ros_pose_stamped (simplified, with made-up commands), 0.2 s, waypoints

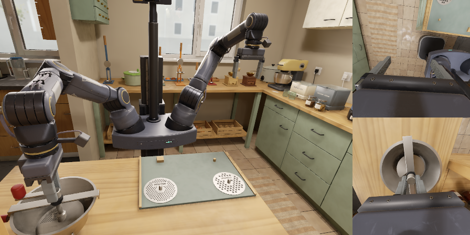R 611 -311 1001, 1 0 -100, 100 10 1, 23. L 227 409 1219, 0 0 -100, 0 -100 0, 110. Base. Camera 1016 -103 1370, -89 21 -40, 21 98 4
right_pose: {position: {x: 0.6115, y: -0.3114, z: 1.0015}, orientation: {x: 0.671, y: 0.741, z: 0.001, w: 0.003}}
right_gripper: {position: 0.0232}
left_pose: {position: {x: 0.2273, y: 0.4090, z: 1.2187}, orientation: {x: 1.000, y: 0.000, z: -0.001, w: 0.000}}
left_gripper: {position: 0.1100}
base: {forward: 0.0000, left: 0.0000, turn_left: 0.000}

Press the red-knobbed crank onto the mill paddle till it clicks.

right_pose: {position: {x: 0.6121, y: -0.3112, z: 1.0043}, orientation: {x: 0.670, y: 0.742, z: 0.000, w: 0.001}}
right_gripper: {position: 0.0000}
left_pose: {position: {x: 0.2285, y: 0.4086, z: 1.2192}, orientation: {x: 1.000, y: 0.000, z: 0.000, w: 0.000}}
base: {forward: 0.0002, left: -0.0003, turn_left: 0.000}
